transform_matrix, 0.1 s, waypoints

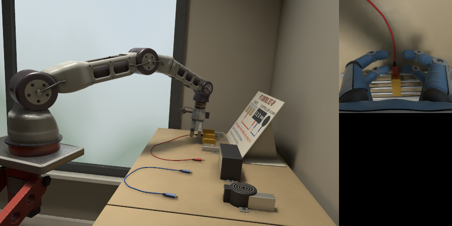R 906 -406 24, -2 6 -100, 98 17 -1, 27, tips 19 -21 131, 18 21 130, -18 21 131, -18 -21 130. Base. Camera -463 -705 403, 93 30 -19, 32 -95 6
matrix: -0.172 0.985 -0.019 0.906 0.983 0.173 0.064 -0.406 0.067 -0.008 -0.998 0.024; gripper: 0.027; thumb: 0.019 -0.021 0.131; index: 0.018 0.021 0.130; middle: -0.018 0.021 0.131; ring: -0.018 -0.021 0.130
base: 0.000 0.000 0.000

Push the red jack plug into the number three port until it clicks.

matrix: -0.181 0.983 -0.019 0.902 0.981 0.182 0.071 -0.402 0.073 -0.006 -0.997 0.038; gripper: 0.026; thumb: 0.019 -0.021 0.130; middle: -0.018 0.021 0.130
base: 0.000 0.000 -0.001
